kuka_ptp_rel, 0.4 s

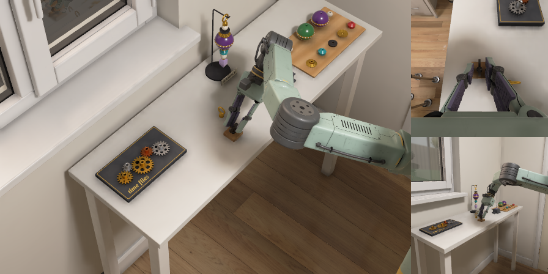R joints -56 108 104 101 99 106 -143, 699 226 42, -14 64 -75, 98 21 0, 24. Torso joints 600. Camera -230 1038 1541, 49 -37 -79, -59 -80 1

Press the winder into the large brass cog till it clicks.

PTP_REL {A1 -0.02, A2 0.06, A3 -0.06, A4 0.02, A5 -0.04, A6 0.02, A7 0.09}
GRIP(0.0)
